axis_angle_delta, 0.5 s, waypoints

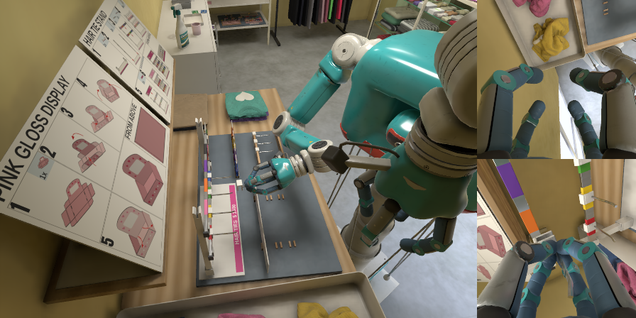R 474 -193 268, 88 -37 -31, 21 87 -44, 1, tips 0 -7 123, 7 0 123, 0 7 123, -7 0 123. L 503 141 552, 0 0 -100, 0 -100 0, 42, tips 0 28 123, 28 0 123, 0 -28 123, -28 0 123. Base. Camera 750 185 861, -37 -58 -72, -82 57 -3

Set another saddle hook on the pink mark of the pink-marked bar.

right position: 8.5 3.6 4.3; rotation: 0.56 -0.82 0.12 5.0; gripper: 0.0; thumb: 0.0 0.4 -0.2; index: -0.6 0.0 -0.3; middle: 0.0 -0.6 -0.4; ring: 0.5 0.0 -0.3
left position: 0.0 0.0 0.0; gripper: 4.2; index: 0.1 0.0 0.0; middle: 0.0 -0.1 0.0; ring: -0.1 0.0 0.0
base: 0.0 0.0 0.0
